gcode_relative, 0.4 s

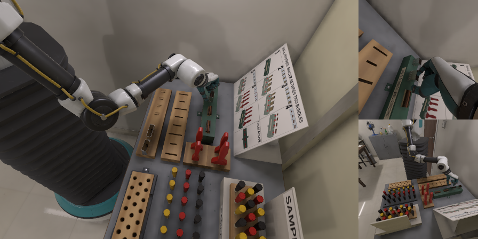R 528 -396 82, 17 -30 -94, 90 43 3, 18, tips 15 23 124, 15 70 125, 6 43 74, -10 41 66, -21 39 60. Base. Camera 14 -706 704, 43 39 -81, 70 -71 3

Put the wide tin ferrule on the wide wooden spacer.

G91 G1 X-69.5 Y4.0 Z2.2 A4.7 B-0.4 C-16.5 S5.9
M100 (thumb) 0.3 4.3 -1.2
M100 (index) 0.5 -4.5 -1.1
M100 (middle) 0.1 0.8 -0.3
M100 (ring) 0.0 -1.1 -0.1
M100 (little) -0.3 -1.0 0.0
